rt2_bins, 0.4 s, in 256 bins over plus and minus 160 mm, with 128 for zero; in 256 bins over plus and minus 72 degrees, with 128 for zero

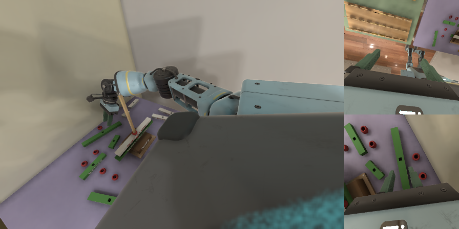R 673 -286 68, 13 45 -88, 96 -27 0, 38. L 372 344 548, 0 0 -100, 0 -100 0, 110. Base. Head -63 45. Camera 152 -72 550, 32 -63 -71, -89 -46 0

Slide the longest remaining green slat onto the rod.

0 129 128 101 128 128 128 168 128 128 128 128 128 128 0 128 128 128 128 128
